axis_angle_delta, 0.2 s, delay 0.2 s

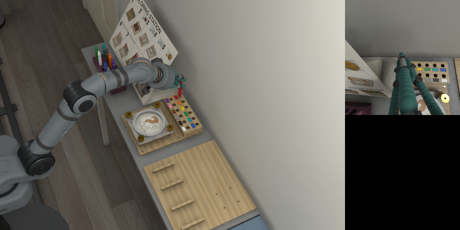R 842 101 978, 67 19 -72, 58 -74 34, 17. Base. Camera 299 -895 2295, 27 53 -81, 91 -41 4

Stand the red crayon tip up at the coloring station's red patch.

position: 0.0 0.0 -0.9; gripper: 1.1
